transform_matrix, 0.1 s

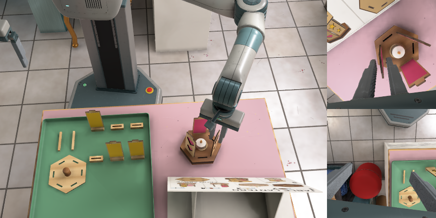R 495 -167 1149, 0 0 -100, 0 100 0, 128. L 602 550 964, 0 0 -100, -33 -94 0, 22. Base. Camera 1227 446 2055, -55 -7 -83, -11 99 -1
right matrix: -1.000 0.000 -0.002 0.495 0.000 1.000 -0.001 -0.167 0.002 -0.001 -1.000 1.149; gripper: 0.128
left matrix: 0.943 -0.334 -0.004 0.602 -0.334 -0.943 -0.003 0.550 -0.003 0.004 -1.000 0.964; gripper: 0.022
base: 0.000 0.000 0.000

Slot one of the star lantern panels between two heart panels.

right matrix: -1.000 0.000 -0.002 0.495 0.000 1.000 0.000 -0.167 0.002 0.000 -1.000 1.149
left matrix: 0.943 -0.334 -0.004 0.602 -0.334 -0.943 -0.003 0.549 -0.003 0.004 -1.000 0.991
